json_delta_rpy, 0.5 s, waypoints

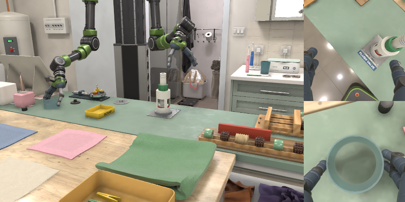R 576 -292 30, 45 -22 -87, -44 -90 0, 97, tips 0 -57 146, 12 57 147, -12 57 147. L 486 433 239, 44 24 -87, 47 -88 0, 126, tips 0 75 145, 12 -74 147, -12 -74 147. Base. Camera 1931 543 465, -94 -18 -28, -18 98 -2

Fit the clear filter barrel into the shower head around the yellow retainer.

{"right": {"position": {"x": -0.3, "y": 0.7, "z": 11.4}, "rotation": {"roll": 0.0, "pitch": 0.0, "yaw": -0.5}, "grip": 0.58, "thumb": {"thumb_x": 0.0, "thumb_y": 14.6, "thumb_z": -0.4}, "index": {"index_x": 0.0, "index_y": -12.4, "index_z": -0.3}, "middle": {"middle_x": 0.0, "middle_y": -11.8, "middle_z": -0.3}}, "left": {"position": {"x": -0.2, "y": 0.4, "z": 0.0}, "rotation": {"roll": -0.3, "pitch": 0.3, "yaw": -0.6}}, "base": {"forward": -0.3, "left": -0.3, "turn_left": 0.0}}
